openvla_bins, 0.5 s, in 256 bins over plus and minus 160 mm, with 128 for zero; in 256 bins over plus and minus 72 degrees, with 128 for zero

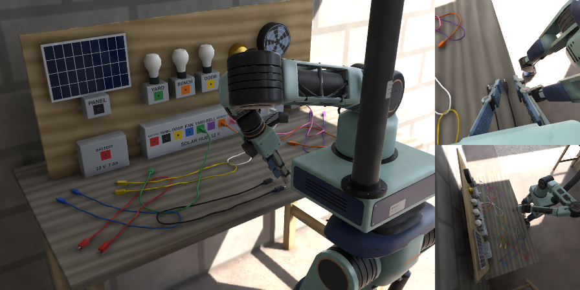R 182 81 1271, 46 66 59, 50 35 -79, 32. Base. Camera 684, -3 -90 -43

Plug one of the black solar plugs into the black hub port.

121 150 143 128 128 127 59 128 128 128
